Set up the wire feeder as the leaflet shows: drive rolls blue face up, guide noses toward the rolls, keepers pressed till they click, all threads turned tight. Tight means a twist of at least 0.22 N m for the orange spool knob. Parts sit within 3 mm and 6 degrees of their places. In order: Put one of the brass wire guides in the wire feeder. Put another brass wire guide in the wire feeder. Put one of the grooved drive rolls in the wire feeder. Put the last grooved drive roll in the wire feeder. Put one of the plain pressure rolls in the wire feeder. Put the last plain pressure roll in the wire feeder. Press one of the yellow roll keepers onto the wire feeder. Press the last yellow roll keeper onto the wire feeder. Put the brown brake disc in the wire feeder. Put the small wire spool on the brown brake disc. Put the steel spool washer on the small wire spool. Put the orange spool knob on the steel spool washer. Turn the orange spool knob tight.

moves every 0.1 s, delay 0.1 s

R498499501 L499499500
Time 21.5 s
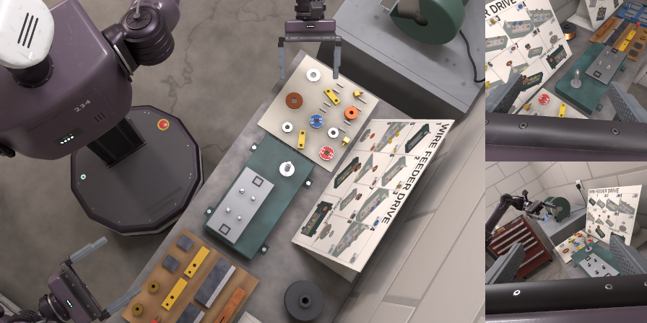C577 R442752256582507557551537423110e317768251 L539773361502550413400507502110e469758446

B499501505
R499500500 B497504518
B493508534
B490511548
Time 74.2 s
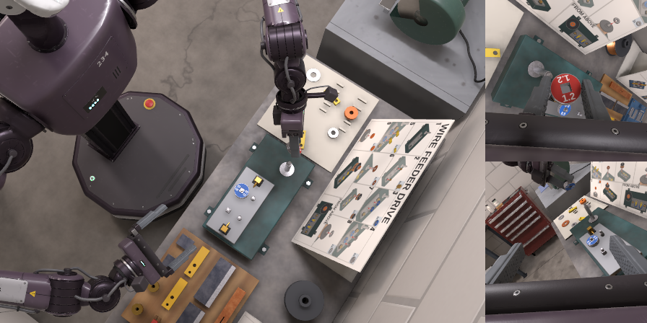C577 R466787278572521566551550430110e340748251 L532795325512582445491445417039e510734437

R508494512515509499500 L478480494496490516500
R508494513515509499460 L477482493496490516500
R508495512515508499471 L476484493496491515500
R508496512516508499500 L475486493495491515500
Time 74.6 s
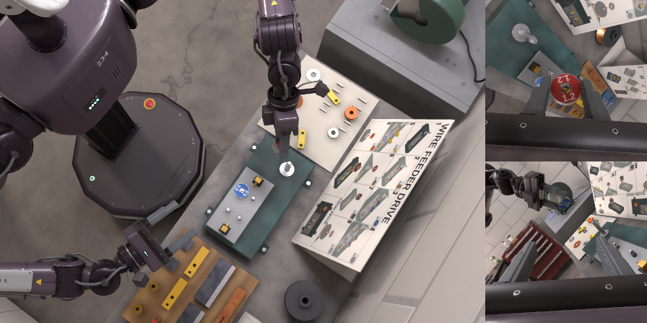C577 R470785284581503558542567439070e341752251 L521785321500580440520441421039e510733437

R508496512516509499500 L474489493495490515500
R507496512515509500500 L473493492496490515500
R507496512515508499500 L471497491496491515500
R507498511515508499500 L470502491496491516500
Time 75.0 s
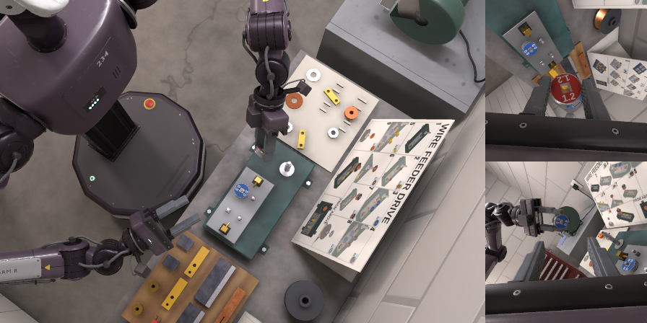C577 R474783289587491548536579450054e342756251 L511781318492576435542443429039e510735438

R508498512515509500500 L469505490496490515500e501506500
R509497513515509500500 L469506490496490515500
R509498514514507499500 L469506491496491514500
R509499515511506499500 L472506492496492513500
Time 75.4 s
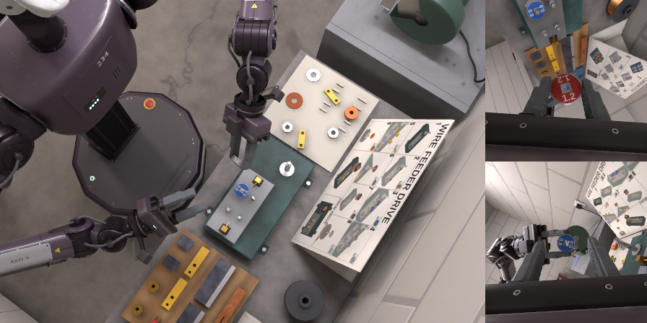C577 R478782294592480533531589466054e345767252 L498783313485569429564452440039e511738438

R509499515 L479504494497494510500
R508500514502501500500 L486502497498496507500
R505500509 L493501499
L497500500499499501500
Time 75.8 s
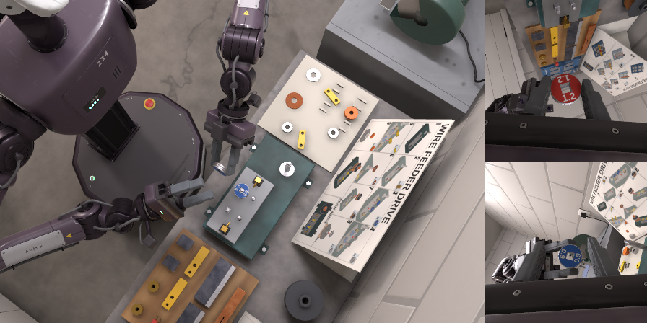C577 R482782300594476525530592474054e350778254 L488786310482563425577461449039e511742437

hold
hold
R503501507
R507503513501499501500
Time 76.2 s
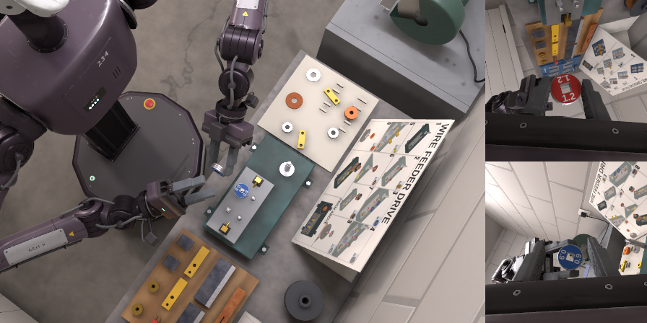C577 R482782300594477525530592474054e350778254 L488786310482563424577461450039e511742437

R509503515
R509501515e513512502
R507501514
R505500512
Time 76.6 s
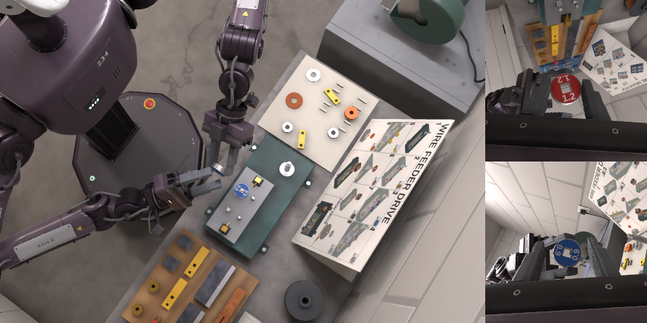C577 R486784306594477526529592475054e354784256 L488786310482563424577461450039e511742437

R503500507
hold
hold
R498499500500499500473
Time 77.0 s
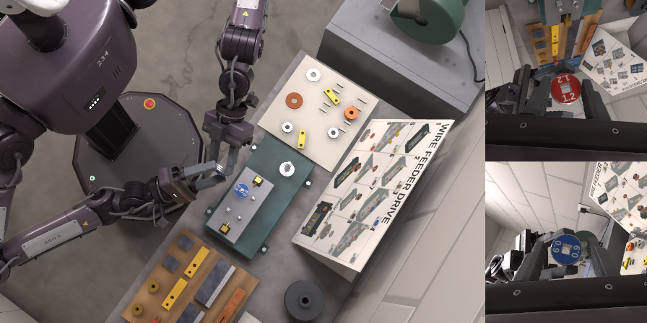C577 R488784309594477526529592475054e357787257 L488786310482563424577461450039e511742437

hold
R499499501
hold
hold
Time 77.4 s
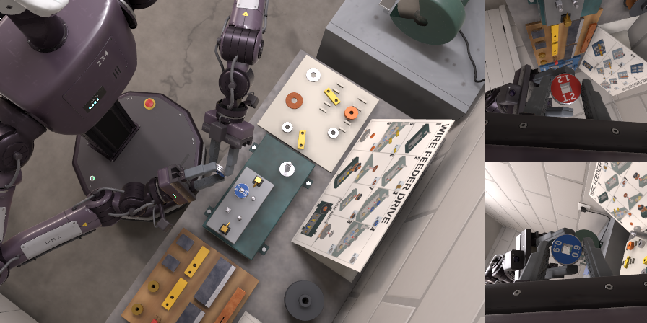C577 R488784309594477527529592475039e357786257 L488786310482563424577461450039e511742437

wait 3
L499500500500500500513
hold
R499499501500500500500
hold
L499499501
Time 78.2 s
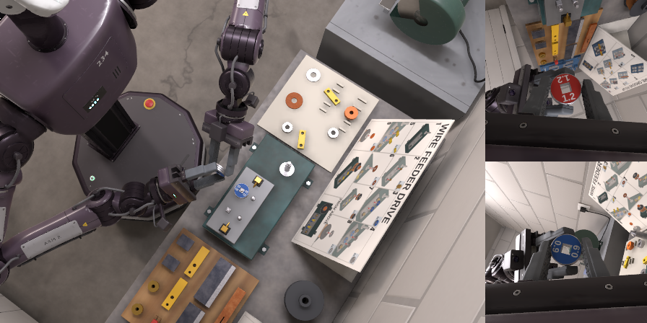C577 R488784309594478526529592475039e357786257 L488786310482563424577461450048e511742437

L499499501
hold
hold
R496500494499500501500 L505500508
R493502489497500502500 L510500517500501498500
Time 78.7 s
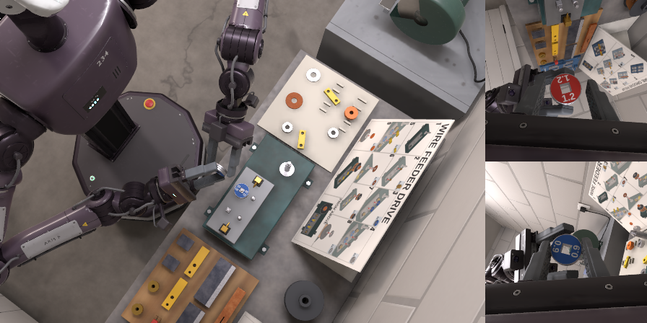C577 R488784309594478527529593475039e357786257 L488786310482563424577461450052e511742437

R495507491492500505500 L512500522501504494500
R499511495489501508500 L513499524502507489500
R503513495487501509500 L513498522503509486500
R504514496486500510500 L512498520504510486500
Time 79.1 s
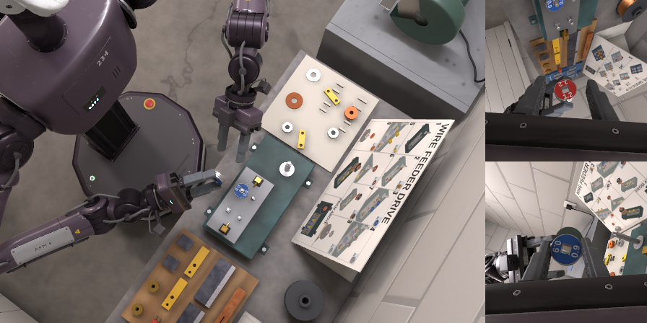C577 R487789305596493528518590461039e354779253 L495786321485567428566452442052e506741447

R503515496485500510500 L512499518504509485500
R502515496485501510500 L511499518503509485500
R502514496486501510500 L511498519503510485500
R502514496486500510500 L511498519503510485500
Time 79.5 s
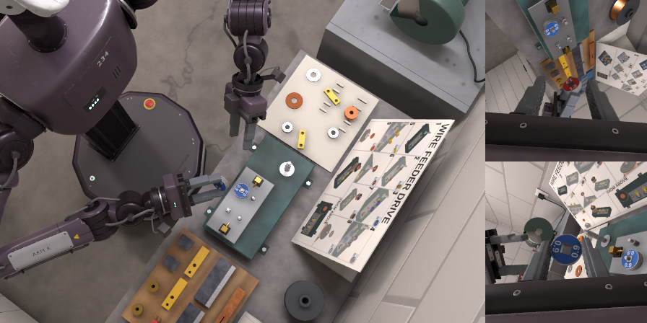C577 R489795303596511527506582443039e355776251 L500785328490573432547444432052e505740449

R502515495486500510500 L512498519503509485500
R502515495486500510500 L512499519504509485500
R501514495485500510500 L511499518504510485500
R501514496485501510500 L511499518503510485500
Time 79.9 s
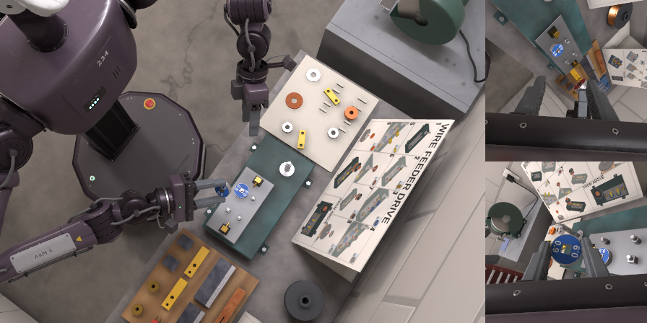C577 R490802301592532522494568427039e358774250 L506785336498578437522439424052e502739453

R501514496486501510500 L512499519503509485500
R501514495486500511500 L512499519503509485500
R501514495486500511500 L512500518503509485500
R501514495486501510500 L512500517503509485500
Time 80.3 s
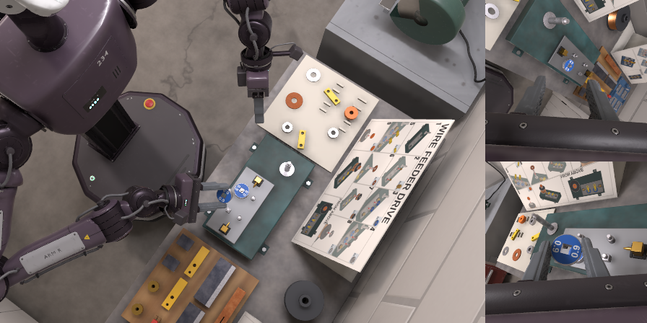C577 R491808298586550512484548414039e365775248 L512785345507580440497440420052e498740458

R500514494485501510500 L511500518504510485500
R500513494485500510500 L511501518504510485500
R501513495486500510500 L512501518503509485500
R501513494486501510500 L512501518503509485500
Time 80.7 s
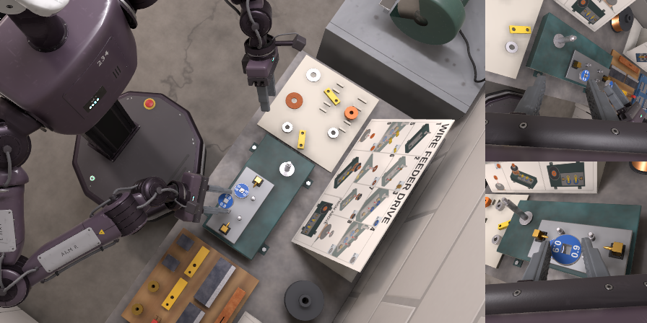C577 R492815296577564499478525406039e375778248 L517785352517580443471448419052e493742463

R500513494486501509500 L511502518503510485500
R500512495488501508500 L511502518503509485500
R499510497492500506500 L511502517503509485500
R499509498495500504500 L511502517503510485500
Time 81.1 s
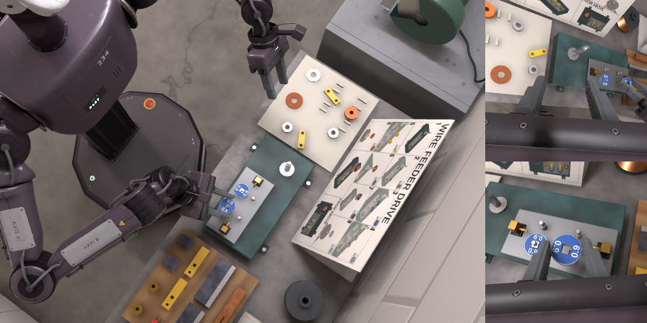C577 R493821294568572485475503403039e388780250 L523786360527578443449461423052e486744469

L510502517503510485500e482509510
Re503497499 L510502516503509485500e482511510
R498499500 L511501517503509485500
L511501517503509485500
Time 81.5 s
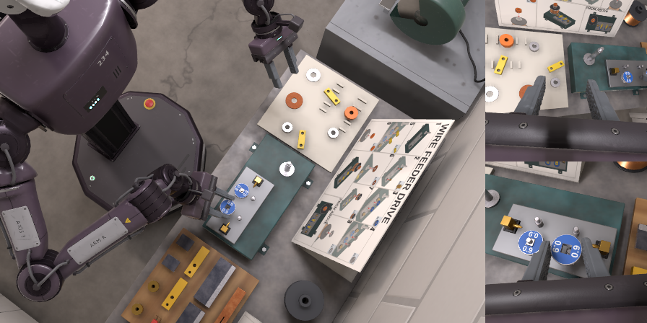C577 R493822293566573483475500403039e392781251 L529788368536573442431479431052e477748475

L510503516503509486500
L509501514503508487500
L507500511502506490500
L504500507501504494500
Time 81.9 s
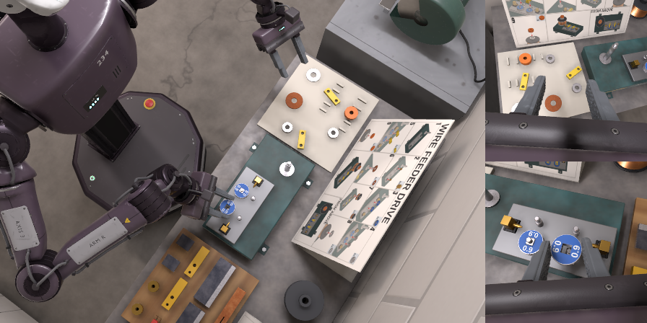C577 R492823293566573483475500403039e391780251 L534789375543567440420498440052e465751480

L501500503501502497500
hold
hold
hold
hold
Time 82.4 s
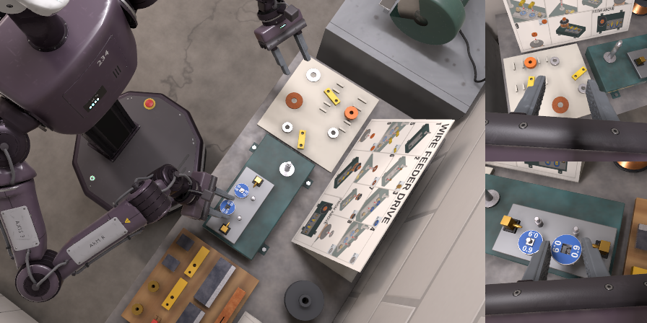C577 R492823293566573483475500403039e391780251 L535789376544567440419500442052e464751480

L498499499
L497499499
hold
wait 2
R499499499500501500500
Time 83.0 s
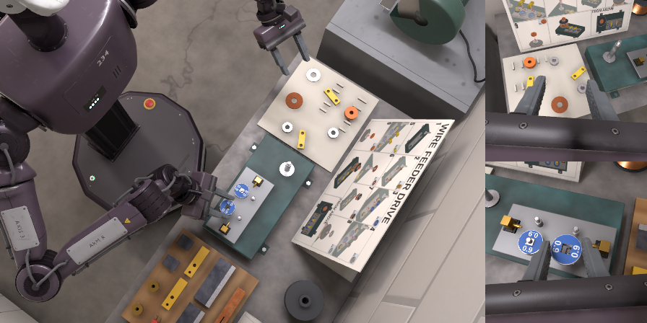C577 R492823293566573483475500403039e391780251 L534789376544567440419500442052e464751480

R499500498500502500500
R499500497500502500500
R499502498
R499503499
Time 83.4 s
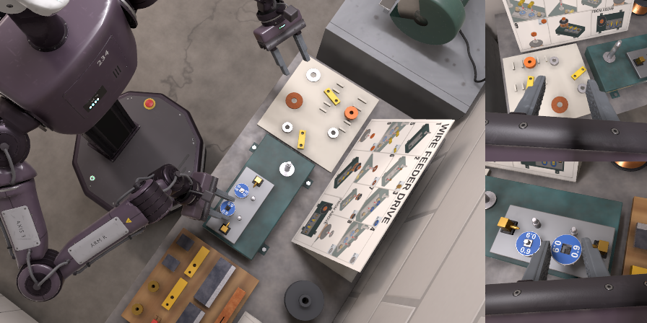C577 R493823292565573482473500404039e392780251 L534789376544567440419500442052e464751480

R498504500
R498503500
R499503500
R499504500
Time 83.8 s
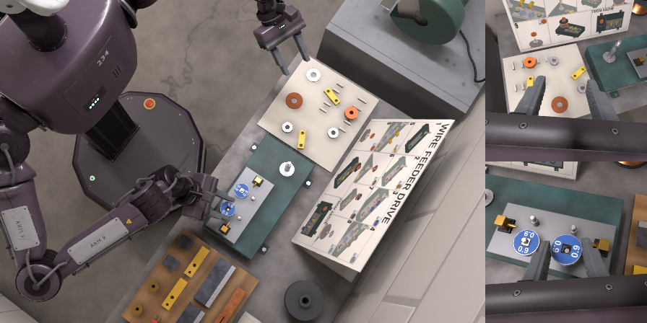C577 R493825292565573481473500404039e391781251 L534789376544567440419500442052e464751480

R498505500
R498505500
R499504499
R499504499
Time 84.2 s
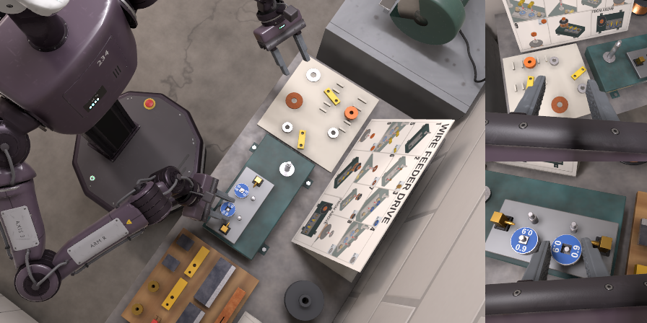C577 R493828292565573481473500404039e390781251 L534789376544567440419500442052e464751480

R498504500
R498504500
R499504500
R499503500
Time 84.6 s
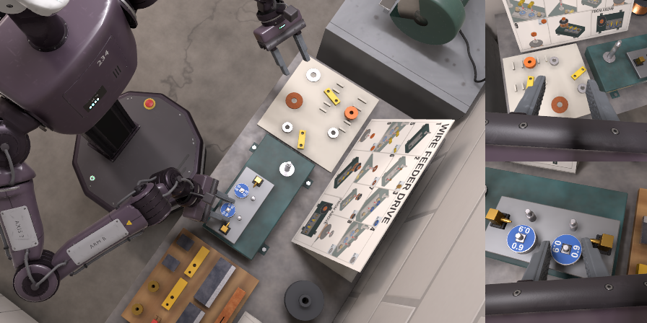C577 R492830292565573481473500404039e389781251 L534789376544567440419500442052e464751480

hold
hold
R498500500500500500510 L499507495500498500500
R498498500500500500508 L498515489501496501500
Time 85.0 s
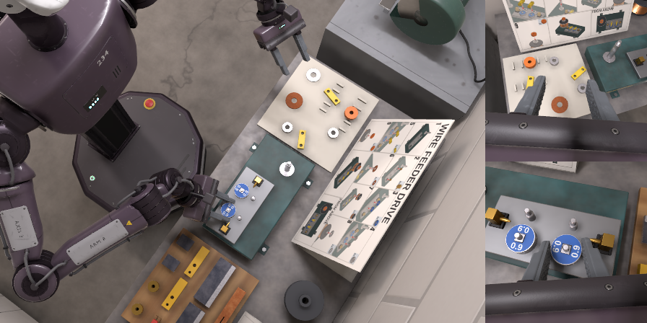C577 R493830292565573481473500404039e389781251 L534789376544567440419500441052e464751480

R498491499 L498524483501494501500
R497480496 L498532479502492502490
R494469488 L497538477502491502500
R492462480500501499500 L497541475502490502500
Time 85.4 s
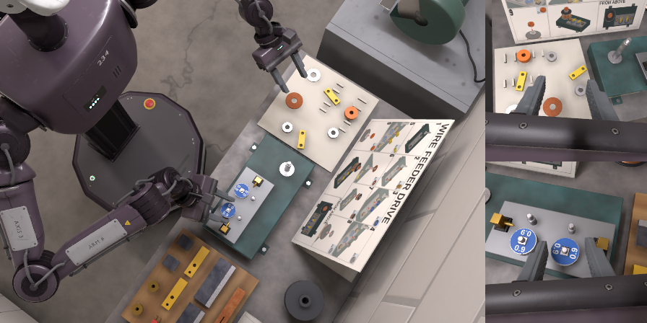C577 R491823290566573482473500404047e389779250 L534804366548570447426500432050e478747475

R490458476 L497542475502489502500
R489456473499501499500 L498542477502490502500
R489455472e491465485 L497540479502491501500e542501460
R488457471500500499500e483456485 L497535482502492501500
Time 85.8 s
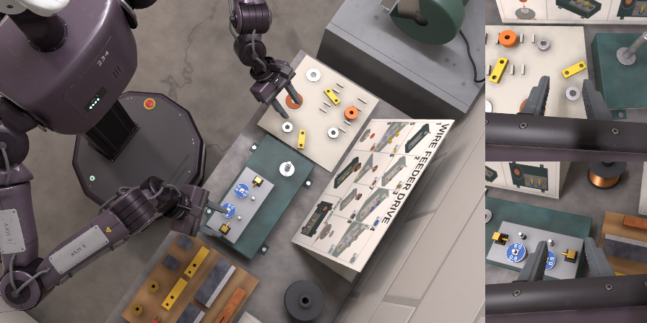C577 R487804279567572480472500404047e386768245 L533823356553573457438500422042e497747459

R486460467500501499500e475464489 L498525488501494501500
R484466463500501499500 L498517494
R483478459 L498508498500499500500
R482492456499500499500
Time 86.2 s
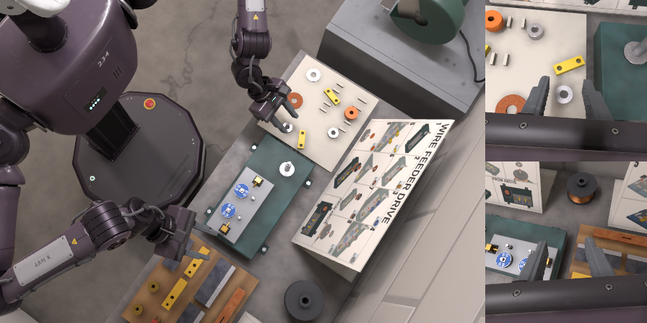C577 R482790265567571480471500404047e376758242 L533832352555574461442500418042e503748452

R482504456499501498500
R484510460
R489510471
R493507482
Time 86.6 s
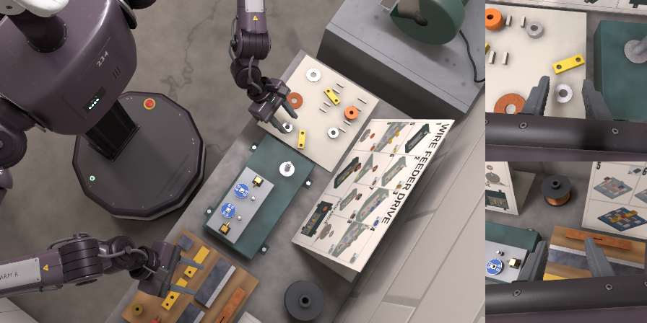C577 R475793246568570479470500405047e357754244 L533832352555574461442500418042e504748451

R496503492
R498500498
hold
hold
hold
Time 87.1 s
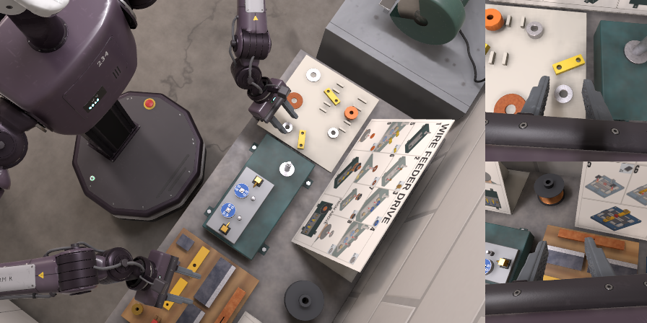C577 R474794243568570479470500405047e353753245 L533832352555574461442500418042e504748451

hold
L500500502
hold
L500499501
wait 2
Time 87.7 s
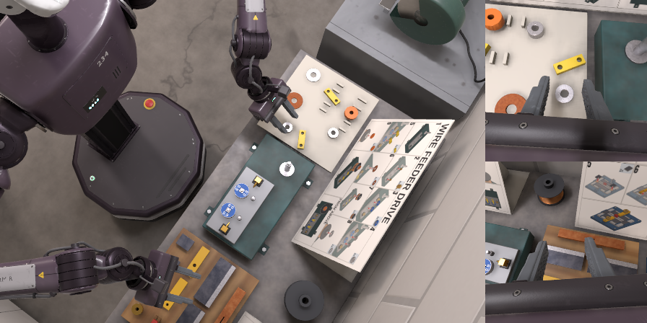C577 R474794243568570479470500405047e353753245 L533832352555574461442500418042e503748451

L499507500
L500514500
L500517501500499500500
L500516501
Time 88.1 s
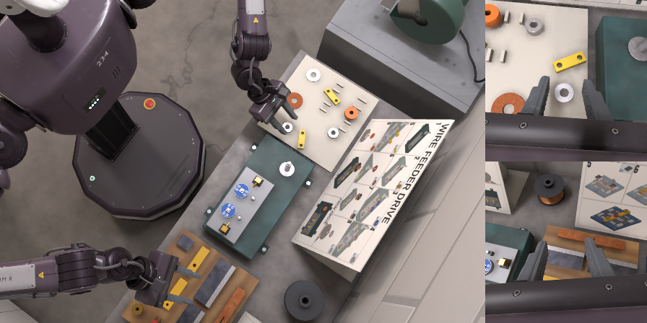C577 R474794243568570479470500405047e353753245 L533835352555574461442500418042e504749450

L499515501
L499512501
L499506501
hold
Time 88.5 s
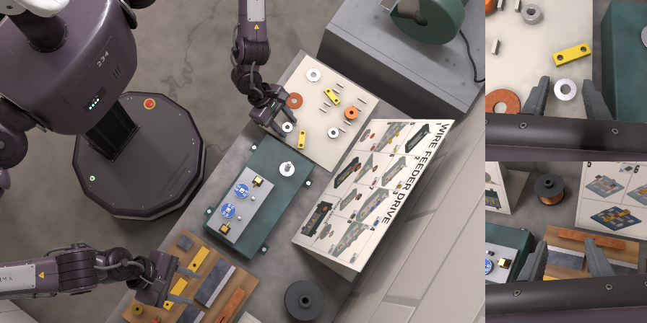C577 R474794243568570479470500405047e353753245 L534842352555574462443500418042e505751448

hold
L499499501500500500475
hold
hold
hold
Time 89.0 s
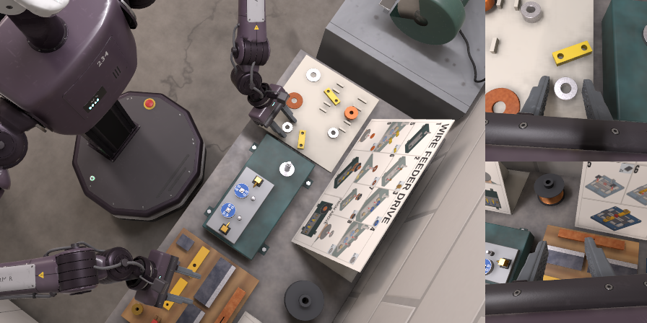C577 R474794243568570479470500405047e353753245 L533842352555574462443500418042e505751448

hold
hold
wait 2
L500491500
L498481498500501500500
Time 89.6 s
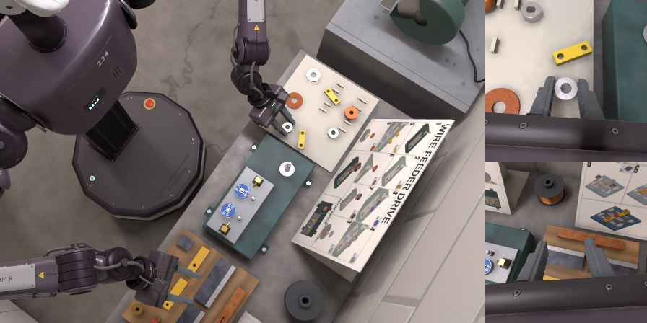C577 R474794243568570479470500405047e353753245 L533842352555574462443500418029e505751448

L493473488500503500500
L488469477500505500500
L485467469501506500500
L484467466501507500500e517487469
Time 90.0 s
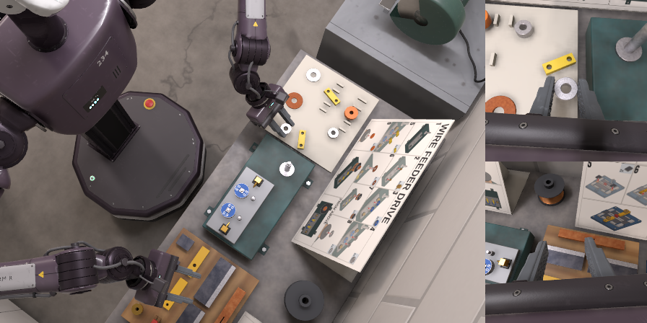C577 R474794243568570478470500405047e353753245 L531832347553574459439500420029e506749447

L482469463500507500500
L481472461500507500500
L479480459500508500500
L479487457500508500500
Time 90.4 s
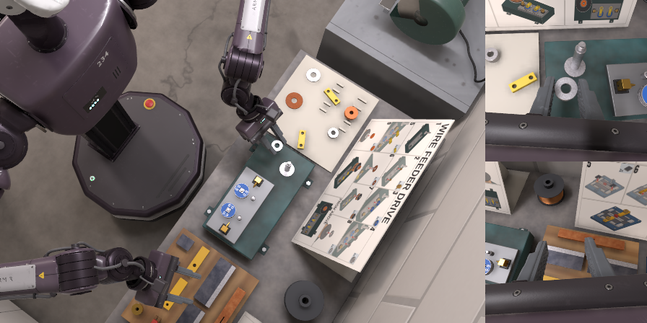C577 R474794243568570479470500405047e353753245 L522817328548574453430500428029e514743428

L478498456500508500500
L478507456499508500500e505503456
L480511460499507500500
L483512467499506500500
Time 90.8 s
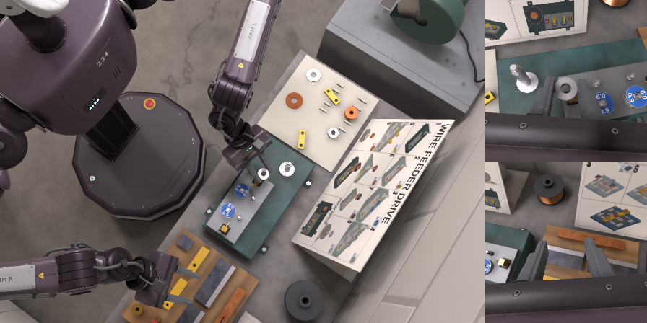C577 R474794243568570478470500405047e353753245 L514817311543574449423500436029e517744412

L488512478500504500500
L494510489500502500500
L497506497
hold
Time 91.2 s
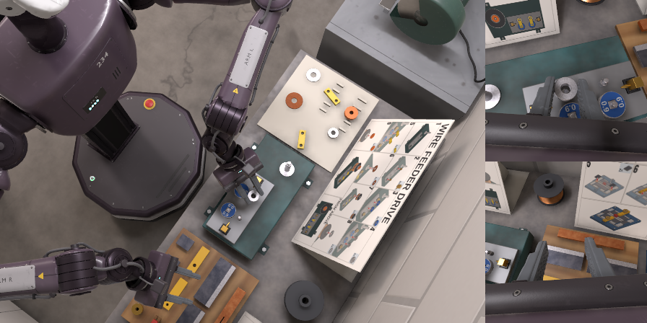C577 R474794243568570479470500405047e353752245 L509823299539575446419501441029e516747401

hold
hold
hold
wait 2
L500499502
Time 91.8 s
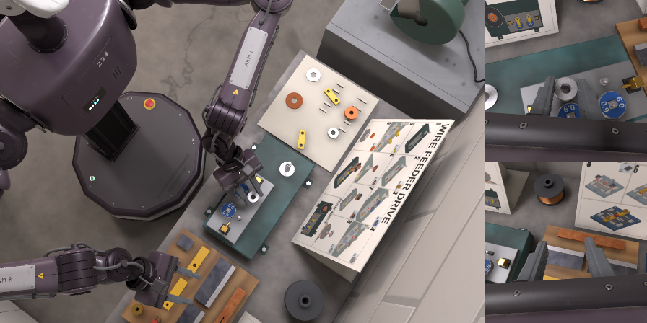C577 R474794243568570479470500405047e353752245 L509823299539575446419500441029e516747401

hold
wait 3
L500499502499500500500
L500500502
L499502502
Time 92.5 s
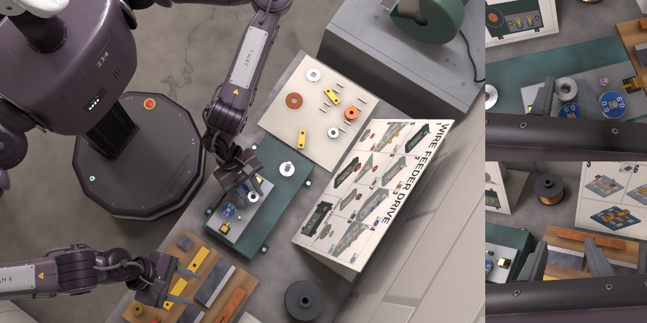C577 R474794243568570479470500405047e353752245 L509823299539574446419500441029e516747402

L499504501
L500504501
L500504501
L500504502
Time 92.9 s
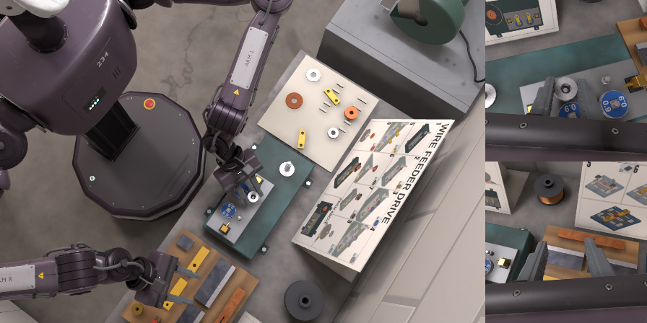C577 R474794243568570479470500405047e353752245 L509825299539574446419500441029e516748402

L499504502
L500503501
L500503501
L499503501
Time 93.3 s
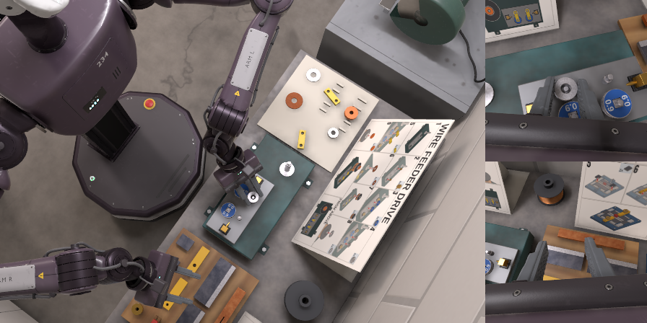C577 R474794243568570479470500405047e353752245 L509827299539574446419500441029e516749402

L499504501
L500504501
L500504502
L499504502
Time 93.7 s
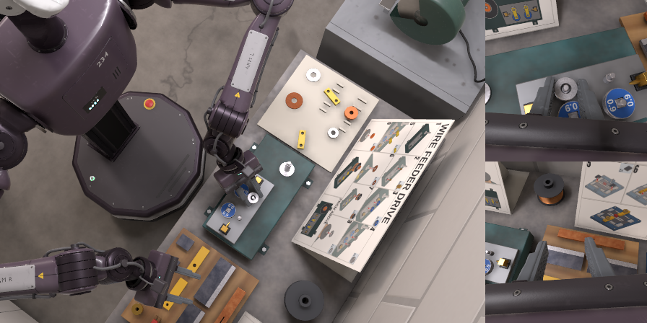C577 R474794243568570479470500405047e353752245 L509829299539574446419500441029e516750401

hold
hold
L500500501
hold
hold
